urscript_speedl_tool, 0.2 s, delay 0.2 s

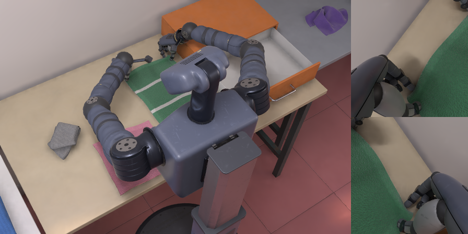R 27 1599 1518, 2 100 0, -86 2 51, 14, tips 15 22 125, 16 59 126, 6 43 74, -10 40 66, -21 39 60. L -146 1599 1401, 0 100 -2, 20 -2 -98, 14, tips 14 -22 125, 16 -59 127, 6 -43 74, -10 -40 66, -21 -39 60. Base. Camera 1615, 4 80 59, 100 -4 0

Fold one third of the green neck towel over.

speedl(in_tool([0.000, 0.000, 0.000, 0.00, 0.00, 0.00]), a=5) # right
rq_move(237) # right
set_thumb([0.000, 0.000, 0.000]) # right
set_index([0.003, -0.020, -0.004]) # right
set_middle([0.000, 0.000, 0.000]) # right
set_ring([0.000, 0.000, 0.000]) # right
set_little([0.000, 0.000, 0.000]) # right
speedl(in_tool([0.000, 0.000, 0.000, 0.00, 0.00, 0.00]), a=5) # left
rq_move(237) # left
set_thumb([0.000, 0.000, 0.000]) # left
set_index([0.002, 0.006, -0.002]) # left
set_middle([0.000, 0.000, 0.000]) # left
set_ring([0.000, 0.000, 0.000]) # left
set_little([0.000, 0.000, 0.000]) # left
set_base([0.000, 0.000, 0.00])
